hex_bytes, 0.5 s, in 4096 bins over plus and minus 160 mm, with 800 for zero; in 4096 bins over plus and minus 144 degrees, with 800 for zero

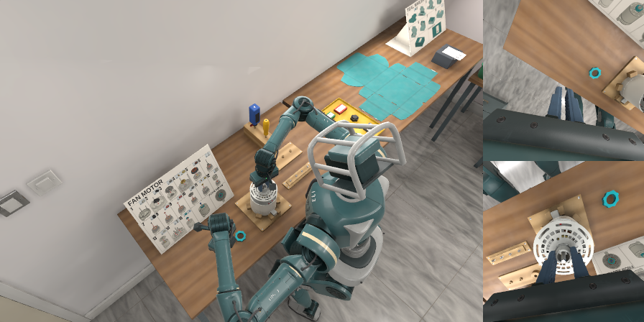R 46 1191 703, 0 100 1, -84 0 -54, 27. L -109 1154 428, 0 100 0, 48 0 88, 9. Base. Camera 2147, -3 82 58, 100 4 0

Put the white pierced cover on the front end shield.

8017FD921800800800FEB800800800800800800EA6800800800
